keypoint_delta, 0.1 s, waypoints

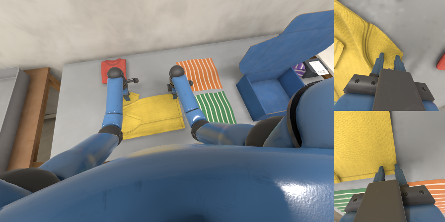R 50 778 457, 0 100 0, -19 0 98, 31. L -259 778 443, 1 100 0, -20 1 98, 31. Base. Camera 1594, 0 92 40, 100 0 0

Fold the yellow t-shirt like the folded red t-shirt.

R500504500500500500500500500 L500504500500500500500500500 B500500500
